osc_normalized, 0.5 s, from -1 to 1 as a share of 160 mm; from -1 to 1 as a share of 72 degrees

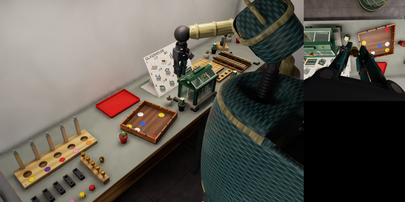R 672 -266 325, -1 0 -100, 19 98 0, 23. Base. Camera -239 676 1134, 61 -49 -62, -63 -78 0

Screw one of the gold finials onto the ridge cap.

[0.162, -0.685, -0.005, 0.001, 0.001, 0.122, 1.00, 0.000, 0.000, 0.000]
